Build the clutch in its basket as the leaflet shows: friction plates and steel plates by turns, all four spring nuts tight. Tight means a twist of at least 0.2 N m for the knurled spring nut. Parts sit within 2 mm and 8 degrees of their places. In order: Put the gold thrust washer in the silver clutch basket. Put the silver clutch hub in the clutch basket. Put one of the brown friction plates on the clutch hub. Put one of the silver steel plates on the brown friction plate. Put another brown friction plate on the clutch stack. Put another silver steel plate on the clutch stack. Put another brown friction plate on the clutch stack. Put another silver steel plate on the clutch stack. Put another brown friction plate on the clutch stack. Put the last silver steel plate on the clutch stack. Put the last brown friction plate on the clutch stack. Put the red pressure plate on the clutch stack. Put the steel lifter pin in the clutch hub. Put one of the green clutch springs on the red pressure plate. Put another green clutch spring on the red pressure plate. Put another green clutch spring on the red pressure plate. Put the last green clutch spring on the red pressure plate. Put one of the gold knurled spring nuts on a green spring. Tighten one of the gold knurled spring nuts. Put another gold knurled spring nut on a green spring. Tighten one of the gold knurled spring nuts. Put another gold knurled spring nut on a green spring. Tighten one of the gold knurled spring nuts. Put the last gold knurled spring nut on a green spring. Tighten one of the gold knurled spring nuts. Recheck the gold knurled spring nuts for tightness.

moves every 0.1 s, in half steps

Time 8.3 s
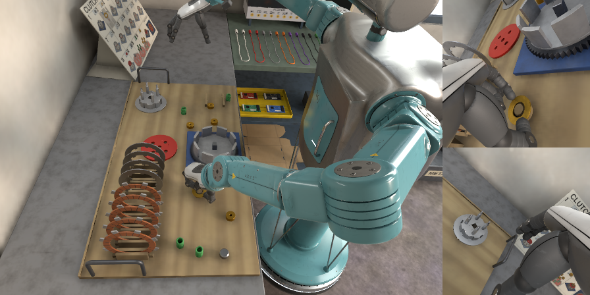C546 R485619484500600500400500496096t515488623i521606624m504606625e554589541 L499670369500600500574500433020t517478607i517430608m507457566e555581307

L500442500m500499499e517460499
L504420499e529458492
L509404495
L515400490
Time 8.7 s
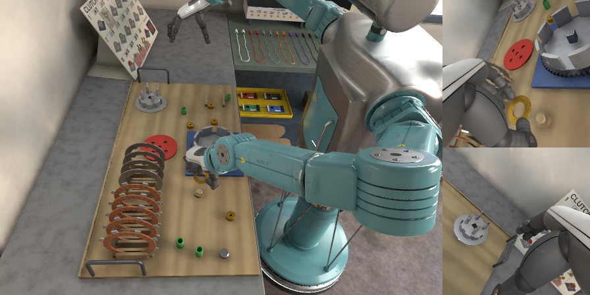C546 R485619484500600500400500496096t515488623i521606624m504606625e554589541 L501652368499600500574500433020t517478607i517430608m507456565e561573305

L521402488
L522420490
L517444492
L511468494
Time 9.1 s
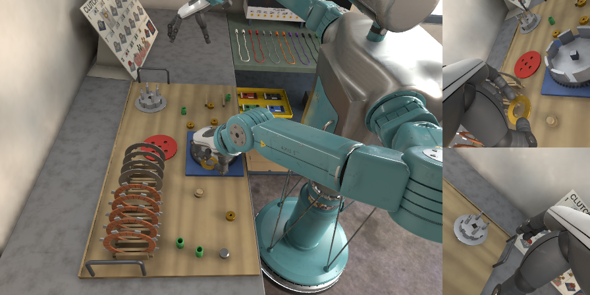C546 R485619484500600500400500496096t515488623i521606624m504606625e554589541 L505637366499600500574500433020t517478607i517430608m507456565e571568301

hold
hold
hold
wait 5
L501498494500498500500
